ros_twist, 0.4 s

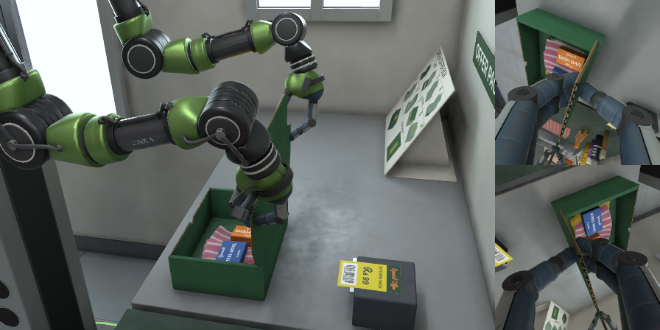R 541 -170 229, -25 38 -89, -94 13 31, 0, tips 0 -8 144, 12 5 145, -12 9 146. L 539 181 230, -24 -38 -89, 94 14 -32, 0, tips 0 8 144, 12 -4 145, -12 -8 146. Base. Camera 727 -882 724, -23 85 -47, 97 24 -5

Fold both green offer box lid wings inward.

right_twist: {linear: {x: -0.036, y: 0.006, z: 0.000}, angular: {x: 0.00, y: 0.00, z: -0.77}}
right_gripper: {position: 0.000}
right_thumb: {thumb_x: 0.000, thumb_y: 0.000, thumb_z: 0.000}
right_index: {index_x: 0.000, index_y: 0.000, index_z: 0.000}
right_middle: {middle_x: 0.000, middle_y: 0.000, middle_z: 0.000}
left_twist: {linear: {x: -0.037, y: -0.006, z: -0.001}, angular: {x: 0.00, y: -0.02, z: 0.77}}
left_gripper: {position: 0.000}
left_thumb: {thumb_x: 0.000, thumb_y: 0.000, thumb_z: 0.000}
left_index: {index_x: 0.000, index_y: 0.000, index_z: 0.000}
left_middle: {middle_x: 0.000, middle_y: 0.000, middle_z: 0.000}
cmd_vel: {linear: {x: 0.000, y: 0.000}, angular: {z: 0.000}}
